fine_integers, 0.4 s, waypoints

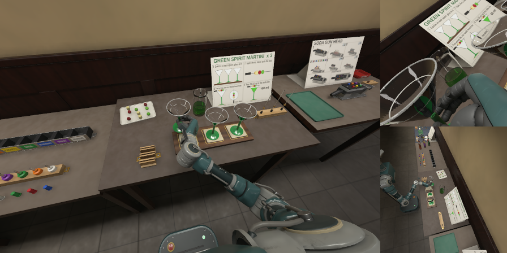R 574 -73 944, 85 43 -30, 45 -89 0, 5, tips 14 32 124, 24 53 125, 6 52 124, -10 42 56, -22 42 50. Base. Head -13 49. Camera 129 -19 1414, 63 -14 -76, -22 -98 0
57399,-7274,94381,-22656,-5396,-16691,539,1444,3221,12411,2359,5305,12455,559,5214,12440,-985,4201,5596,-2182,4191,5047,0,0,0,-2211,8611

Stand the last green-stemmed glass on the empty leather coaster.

51644,-10080,92781,-22367,-5819,-16514,0,1568,4181,12165,2251,4838,12274,540,4800,12236,-995,4220,5579,-2146,4194,5039,56,-39,3,-2384,8475
